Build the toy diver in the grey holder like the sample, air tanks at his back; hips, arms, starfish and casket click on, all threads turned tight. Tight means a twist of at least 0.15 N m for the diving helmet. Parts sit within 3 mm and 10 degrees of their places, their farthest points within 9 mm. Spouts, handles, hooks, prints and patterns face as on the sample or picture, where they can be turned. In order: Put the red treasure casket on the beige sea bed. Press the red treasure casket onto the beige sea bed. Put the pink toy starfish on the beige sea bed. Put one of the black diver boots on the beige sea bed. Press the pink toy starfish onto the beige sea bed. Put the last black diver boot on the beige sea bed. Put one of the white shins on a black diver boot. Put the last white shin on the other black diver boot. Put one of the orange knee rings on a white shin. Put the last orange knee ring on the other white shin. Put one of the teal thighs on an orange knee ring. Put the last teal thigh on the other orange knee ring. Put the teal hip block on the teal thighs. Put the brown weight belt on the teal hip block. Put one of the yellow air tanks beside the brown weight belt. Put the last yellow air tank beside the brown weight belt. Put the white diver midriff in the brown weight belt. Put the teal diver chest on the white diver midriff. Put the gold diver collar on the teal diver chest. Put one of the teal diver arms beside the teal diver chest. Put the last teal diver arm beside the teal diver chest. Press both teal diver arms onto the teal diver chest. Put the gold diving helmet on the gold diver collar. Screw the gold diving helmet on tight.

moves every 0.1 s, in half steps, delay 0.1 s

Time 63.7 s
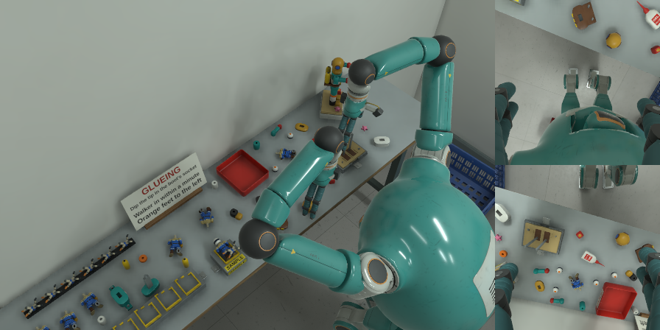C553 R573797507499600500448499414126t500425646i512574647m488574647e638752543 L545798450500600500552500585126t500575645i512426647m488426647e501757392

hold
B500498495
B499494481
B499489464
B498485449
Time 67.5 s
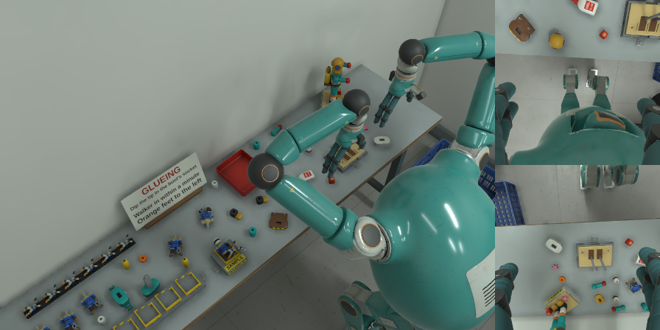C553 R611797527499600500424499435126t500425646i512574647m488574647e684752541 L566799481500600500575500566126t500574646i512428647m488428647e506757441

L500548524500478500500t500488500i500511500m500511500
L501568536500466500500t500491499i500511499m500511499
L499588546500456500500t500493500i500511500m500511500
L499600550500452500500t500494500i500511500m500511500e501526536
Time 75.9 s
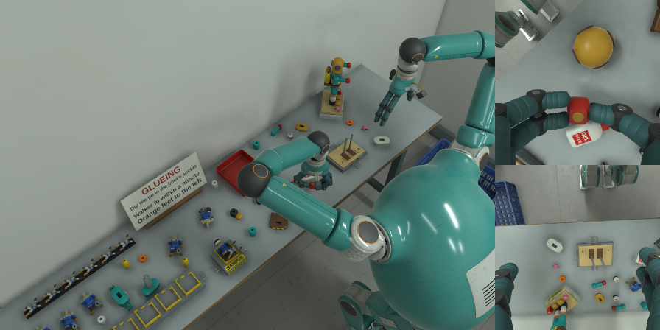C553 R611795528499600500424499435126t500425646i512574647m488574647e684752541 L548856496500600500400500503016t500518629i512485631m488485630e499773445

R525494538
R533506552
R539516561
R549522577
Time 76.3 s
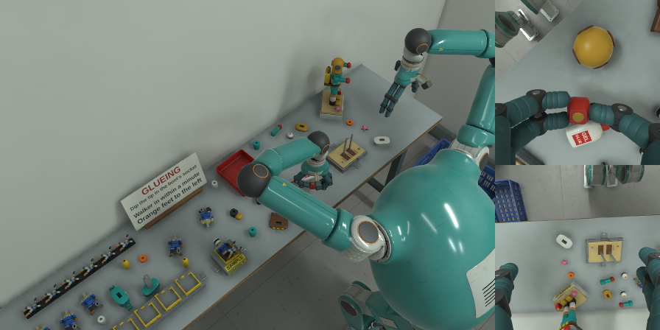C553 R618795539499600500424499435126t500425646i512574647m488574647e691758544 L548856496500600500400500503016t500518629i512485631m488485630e499773445

R557524591500500498500
R561528597
R561528595
R555524583
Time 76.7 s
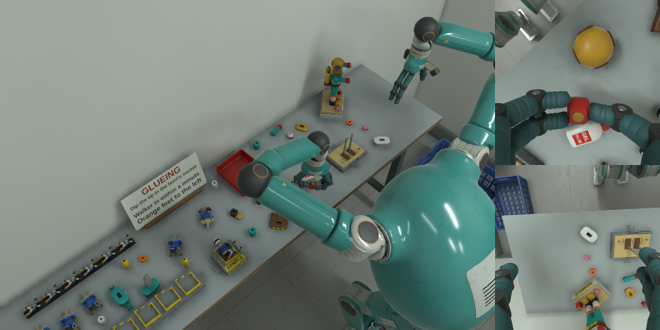C553 R631801560499600499424499435126t500425646i512574647m488574647e700771549 L548857496500600500400500503016t500518629i512485631m488485630e499773445

R545520569
R535522555
R527528544
R516530528500500498500
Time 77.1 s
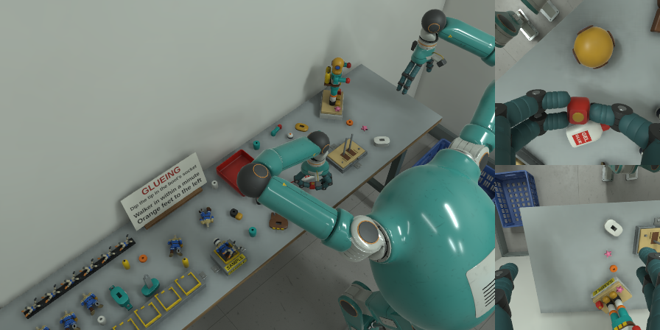C553 R639805572499600500424500435126t500425646i512574647m488574647e704777551 L548856496500600500400500503016t500518629i512485631m488485630e499773445

R506526512
R500514504
R500504500
hold
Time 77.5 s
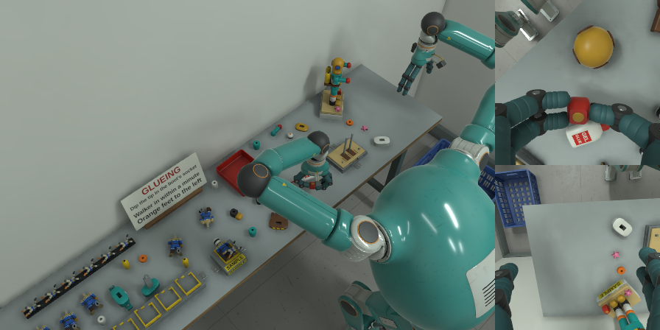C553 R640810574500600500424500435126t500425646i512574647m488574647e705781551 L548856496500600500400500503016t500518629i512485631m488485630e499773445

R500500500
L500498500
L502488504500502500500
L508476508500504500500
L520470518500510500500
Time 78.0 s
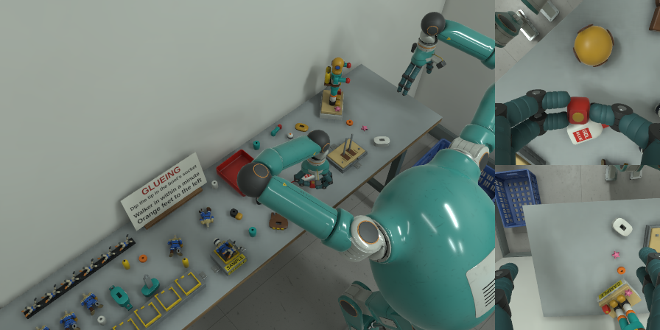C553 R640810574500600500424500435126t500425646i512574647m488574647e705781551 L548855496500600500400500504016t500518629i512485631m488485630e499773445

L530468530500516500500i500506497m500506497
L545472543500522500500e535482549
L555476553500528500500
L569474567502534500500
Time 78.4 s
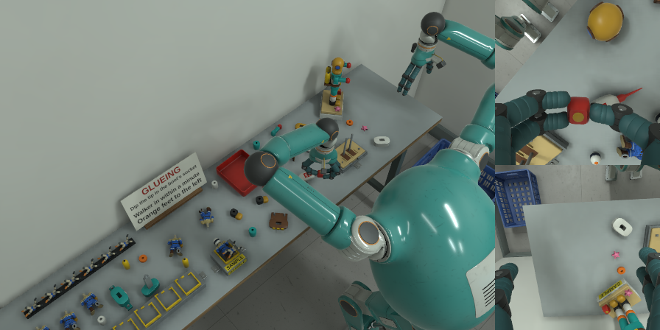C553 R640810574500600500424500435126t500425646i512574647m488574647e705781551 L556848504500600500402500518016t500519629i512485631m488485630e504770452

L581470577502540500500
L585468583500544500500
L587466583500544500500
L585466583502542500500
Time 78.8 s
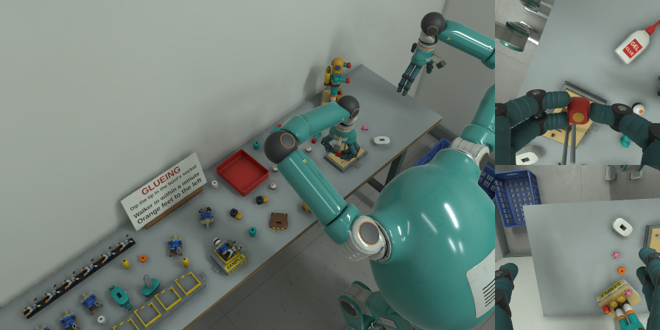C553 R640810574500600500424500435126t500425646i512574647m488574647e705781551 L576841523500600499414500550016t500519629i512485631m488485630e522770474

L583468579502542500500
L573474569502536500500
L561482559502530500500
L547502547502524500500
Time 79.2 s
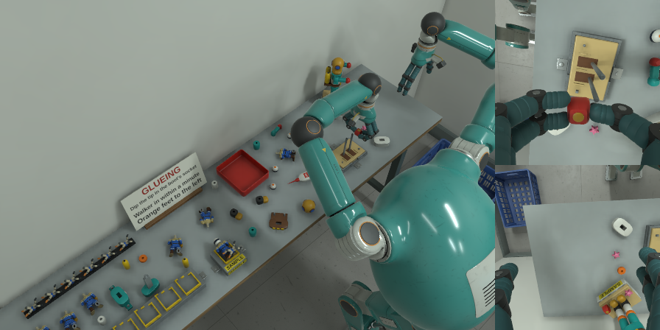C553 R640810574500600500424500435126t500425646i512574647m488574647e705781551 L591835537500600500429500570016t500519629i512485631m488485630e537771484

L535524535502518500500
L518550520502510500500
L504572508e504528512
L498584502
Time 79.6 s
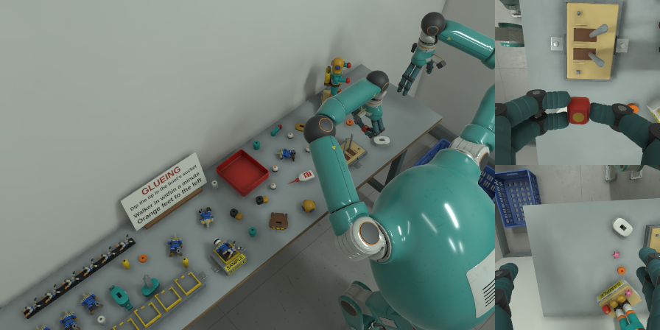C553 R640810574500600500424500435126t500425646i512574647m488574647e705781551 L597845544499600500438500578016t500519629i512485631m488485630e547778490

L500586500
L500566498
L500540500
L500518500
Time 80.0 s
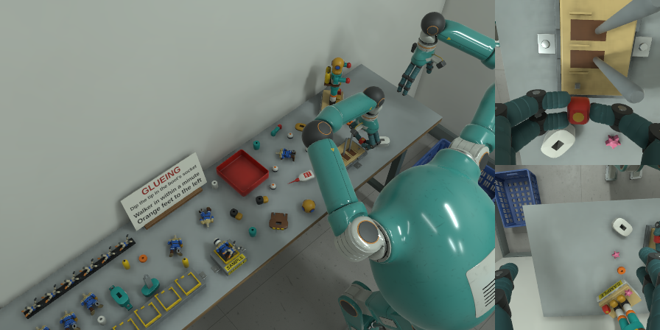C553 R640810574500600500424500435126t500425646i512574647m488574647e705781551 L597858544500600500438500578016t500519629i512485631m488485630e546784492

hold
hold
L494502494498500498500
L490504490496502498500
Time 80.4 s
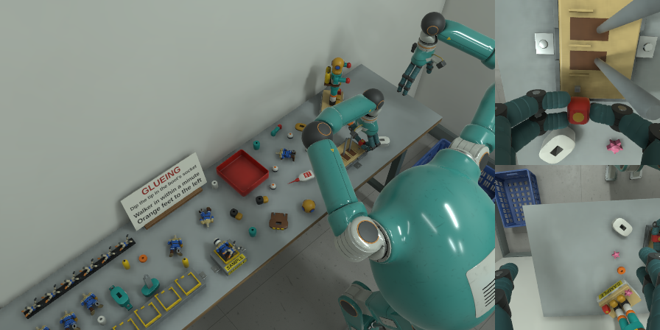C553 R640810574500600500424500435126t500425646i512574647m488574647e705781551 L597860543500600500438500578016t500519629i512485631m488485630e545786492

L490506490
L492506492498500498500
L494508494498500498500
L496510498t500495499
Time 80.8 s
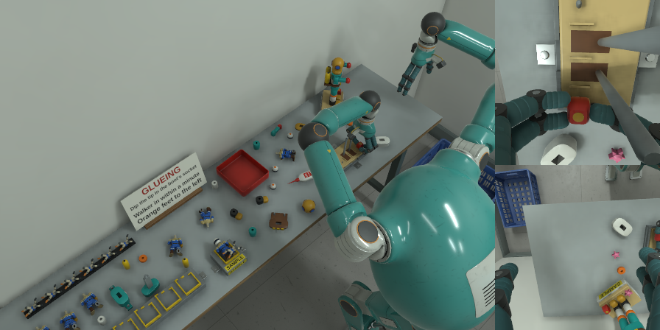C553 R640810574500600500424500435126t500425646i512574647m488574647e705781551 L595862542502600498438503579016t500519629i512485631m488485630e543787491

L498510500
L500510500
hold
hold
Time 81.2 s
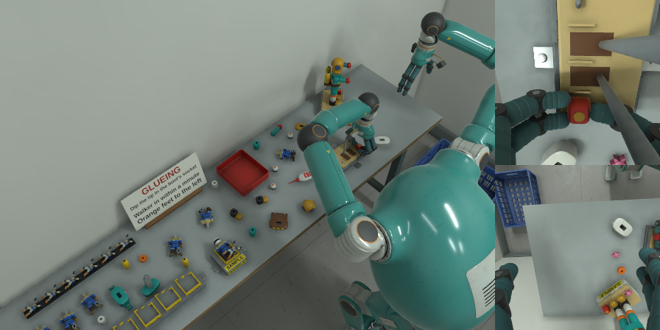C553 R640810574500600500424500435126t500425646i512574647m488574647e705781551 L595864542501600498438503579016t500519630i512485631m488486630e543788491

hold
Lt500497499i500503499m500503499
Lt500500499i500501500m500501500
Lt500502500i500498500m500498500
Lt500503500i500497500m500497500
Lt500504500i500495500m500496500
Lt500505500i500494500m500494500
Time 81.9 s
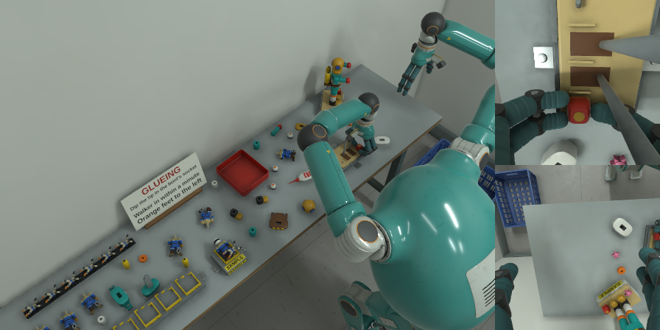C553 R640810574500600500424500435126t500425646i512574647m488574647e705781551 L595864542501600498438503579022t500522630i512483631m488483631e543788491

Lt500502500
hold
Lt500499500
hold
L500496500
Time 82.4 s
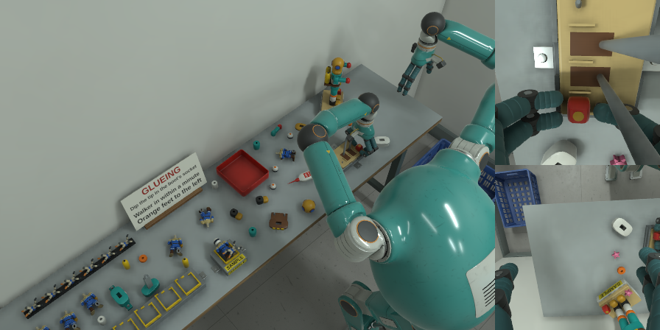C553 R640810574500600500424500435126t500425646i512574647m488574647e705781551 L595864542501600498438503579028t500524630i512478631m488478631e543788491

L500488500
L500480500
L502476498
L506480494
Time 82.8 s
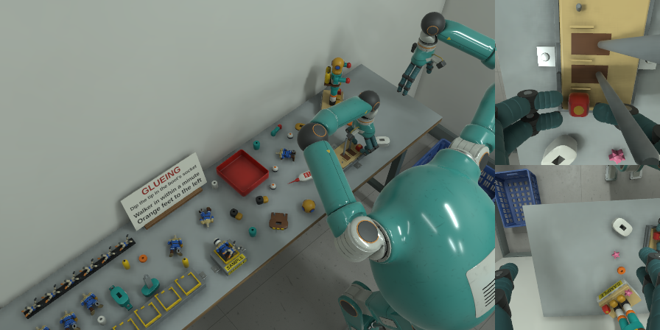C553 R640810574500600500424500435126t500425646i512574647m488574647e705781551 L595860541501600498438503579028t500524630i512478631m488478631e543786491

L512488486502500500500
L514496480502500502500
L514500482502500502500
L510504488
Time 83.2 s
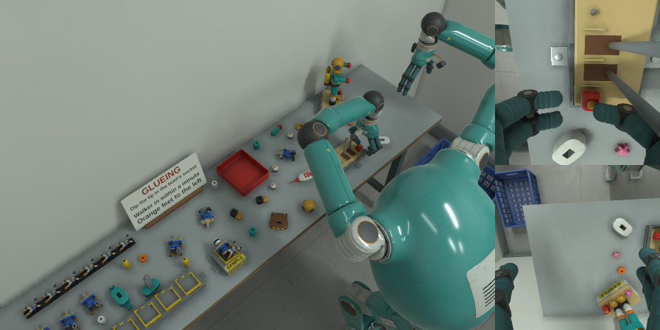C553 R640810574500600500424500435126t500425646i512574647m488574647e705781551 L597858538501600499438501579028t500524630i512478631m488478631e543784490

L504510496
L500516500500500500500
L500520500
L500522498
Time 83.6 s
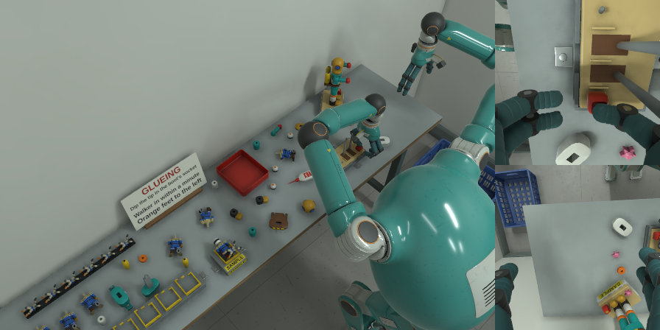C553 R640810574500600500424500435126t500425646i512574647m488574647e705781551 L598860538500600500438500579027t500523628i512478631m488478631e543784491

L500526498
L502528496
L502532496t500502505
L502532494
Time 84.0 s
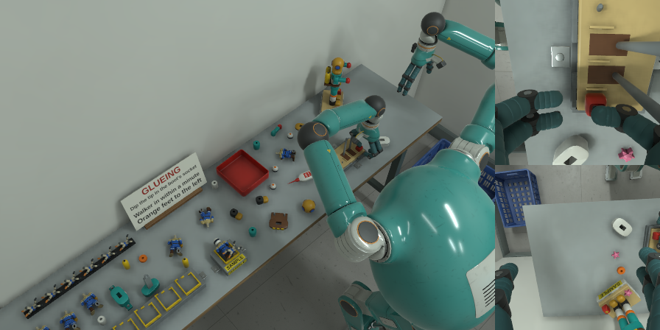C553 R640810574500600500424500435126t500425646i512574647m488574647e705781551 L598862538500600502438498578025t500521624i512478631m488478631e543785491

Lt500504508
L504524492t500505509
L504514492t500505510
L504504494t500506510
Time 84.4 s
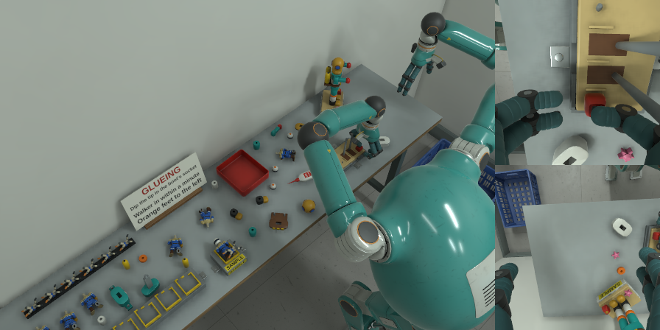C553 R640810574500600500424500435126t500425646i512574647m488574647e705781551 L598861538500600502438498578026t500521625i512478631m488478631e543784491

L502496496t500506510
L502488498
L500480500
L498480500
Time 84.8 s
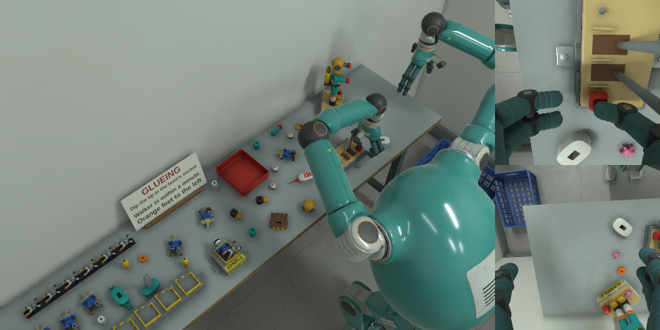C553 R640810574500600500424500435126t500425646i512574647m488574647e705781551 L599858537500600500438500579030t500526635i512478631m488478631e543783490

Lt500498496
L500496500t500496494
hold
hold
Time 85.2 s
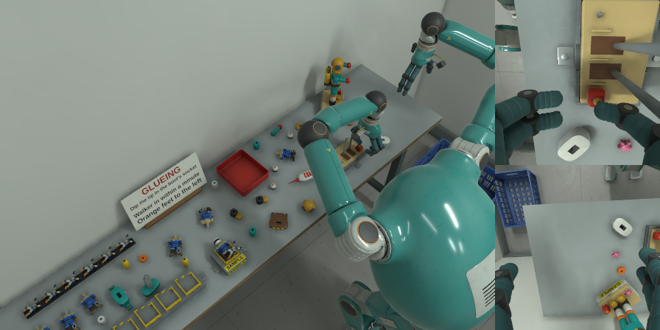C553 R640810574500600500424500435126t500425646i512574647m488574647e705781551 L598856537500600500438501579028t500523630i512478631m488478631e543782490

Lt500501501i500498502m500498502
Lt500512510i500487510m500487510
Lt500529517i500468517m500468517
Lt500545514i500459514m500459514
Lt500536507i500464507m500464507
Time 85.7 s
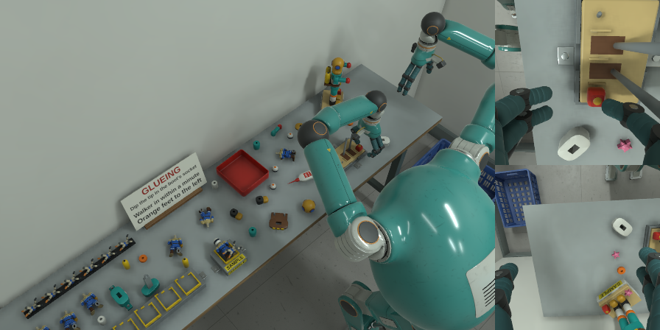C553 R640810574500600500424500435126t500425646i512574647m488574647e705781551 L598856537500600500438501579080t500549646i512451647m488451647e543782490

Lt500526499i500478500m500478500
Li500487498m500487498
hold
hold
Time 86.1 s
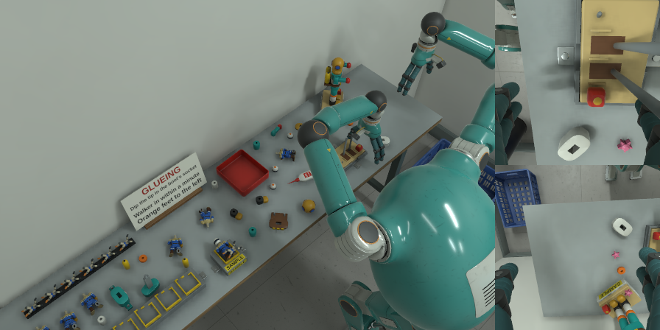C553 R640810574500600500424500435126t500425646i512574647m488574647e705781551 L598856537500600499438501579126t500574646i512428647m488429647e543782490

hold
R500508500500490500500t500508500i500492500m500492500 L494492498500508500500
R498516500500478500500t500512500i500488500m500488500 L486484496500518500500
R498530500500458500500t500511500i500489500m500489500 L470482492500528500500
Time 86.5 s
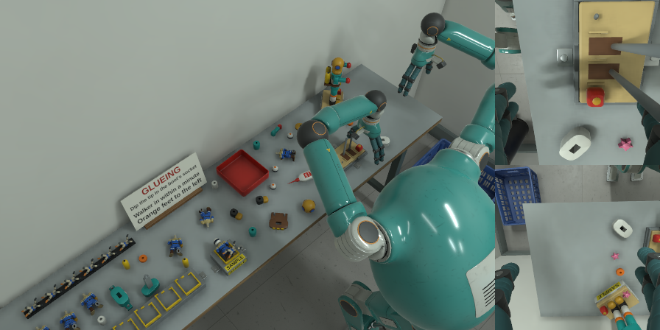C553 R640812574500600500430500429118t500432646i512567647m488567647e706781551 L597854537500600500444501583126t500575645i512426646m488426646e541781489

R496542500500438502500t500509499i500490499m500490499 L456484489500534500500
R494554500500422502500t500507500i500489500m500489500 L450490487500536500500
R490558500498412500500t500506500i500489500m500489500 L450494487500536500500
R486558500498408500500t500506500i500488500m500488500 L450496487500534500500
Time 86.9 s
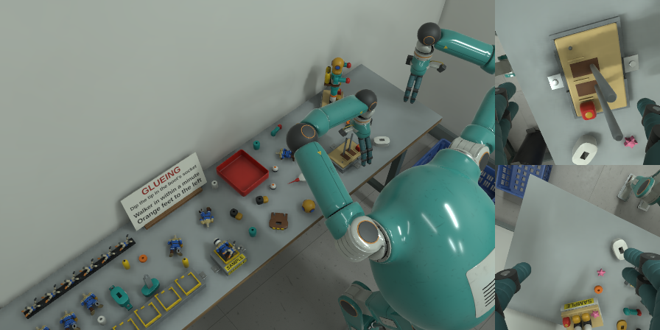C553 R639821574500600500471500404098t500441646i512556647m488556647e707785552 L588852535500600500464500593126t500575645i512426646m488426646e534781486

R480554498500408502500t500507500i500489498m500489498 L448496487500532500500t500495500i500505500m500505500
R474550496500408502500t500507500i500489494m500489494 L448498487500532500500t500487500i500512500m500513500
R468548498500406500500t500508500i500488488m500488488 L448498485500532500500i500512500
R462544499500406500500t500508499i500487486m500487486 L444500485500534500500t500489500i500511500m500512500
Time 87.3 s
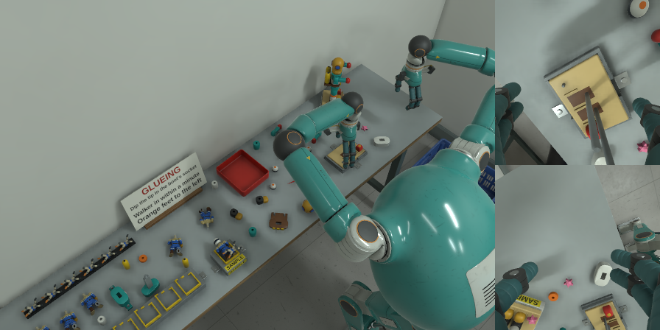C553 R633834574500600500548500412073t500449646i512539641m488539641e705782552 L575851531500600500492500600110t500565646i512436647m488437647e522782479

R458540497498408502500t500509495i500489489m500489489e464468507 L438502485500536500500t500493500i500511500m500512500
R452536495498408502500t500509491i500490494m500490494 L422500479500546500500t500494500i500512500m500512500e451502459
R448536495500408502500t500510488i500490498m500490498 L404500473500558500500t500495500i500512500m500512500
R446532497500408502500t500512488i500494500m500494500 L394500468500564500500t500494500i500511500m500512500
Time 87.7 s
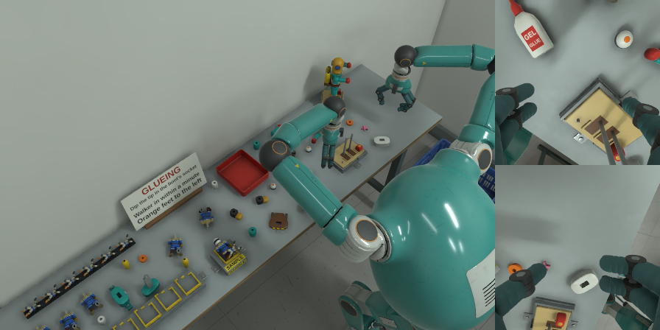C553 R623843573500600499593500464048t500461638i512526631m488526631e694773553 L558851526501600500527500596089t500557646i512449647m488450647e510783469

R448534497500406502500t500510492i500495500m500495500 L391502462500568500500t500493500i500512500m500512500
R448534495500406502500t500508496i500496500m500496500 L393500458500570500500t500492500i500512500m500511500
R448534495500410500500t500506499i500497500m500497500e440490511 L395500452500570502500t500491500i500505500m500505500
R452530497498418500500t500505500e446500513 L397500446500570502500t500491500i500505500m500504500e457504415
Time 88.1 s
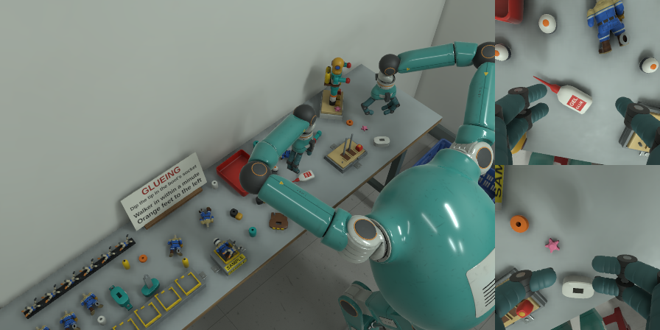C553 R613850572501600500597500525032t500472630i512521631m488521631e684769555 L537851518501600500567499574071t500549646i512461647m488462647e500786456

R460526497498428502500t500504500 L401500439500570500500t500491500i500503500e463504413
R472518498500448502500t500506498i500497499m500497499 L407500433500570500500t500491500e469506410
R484510498500468500500t500503500i500500499m500500499 L409502429500570500500t500499500i500504500m500504500e475504406
R492504500500486500500t500504498i500497498m500497498 L409500427500568500500t500498500i500501500m500501500
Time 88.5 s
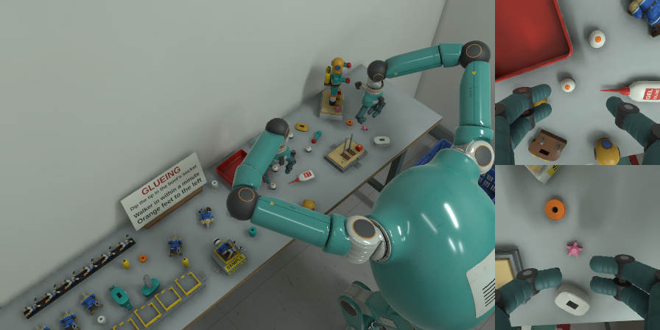C553 R605855571501600500574500567025t500477629i512519630m488519630e674769557 L515852504500600500595499530058t500539646i512464647m488464647e491787436

Rt500501500i500501500m500501500 L411500427500568500500t500497500i500503500m500502500
L413502425500570502500t500492499i500505499m500505499
Ri500502501m500502501 L413500427500568502500t500498500i500501500m500501500
Rt500500501 L421500435500560500500i500498500m500499500
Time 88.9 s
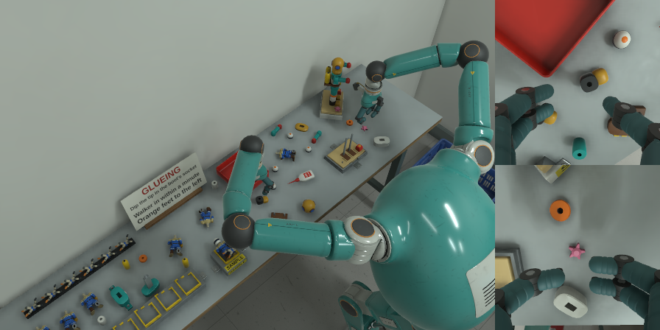C553 R604855571501600500572500569023t500479629i512519630m488519630e672769557 L493852485500600500596500473049t500534645i512468646m488468646e489789411

L435500445500550500500t500502500
L455500463500536500500
L474500476500522502500
L488500490500510502500m500499500
